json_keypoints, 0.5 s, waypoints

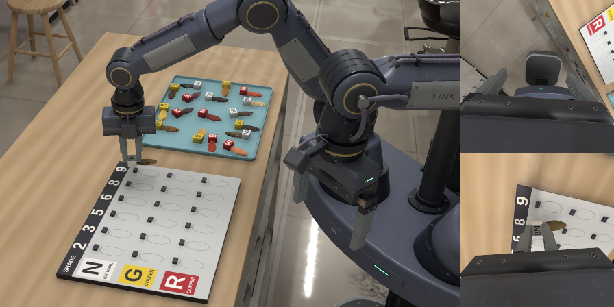R 459 -456 923, 0 0 -100, -87 50 0, 19. L 432 109 1153, 0 0 -100, 0 -100 0, 110. Camera 952 540 1748, -49 -63 -59, -80 59 3
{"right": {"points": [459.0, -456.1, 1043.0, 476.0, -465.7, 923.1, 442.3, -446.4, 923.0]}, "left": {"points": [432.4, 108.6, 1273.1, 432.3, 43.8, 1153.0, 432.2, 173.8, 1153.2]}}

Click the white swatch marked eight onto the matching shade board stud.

{"right": {"points": [477.5, -445.9, 1018.3, 484.0, -453.0, 898.2, 470.3, -438.4, 898.3]}, "left": {"points": [432.5, 108.7, 1273.0, 432.3, 43.7, 1153.0, 432.3, 173.7, 1153.1]}}
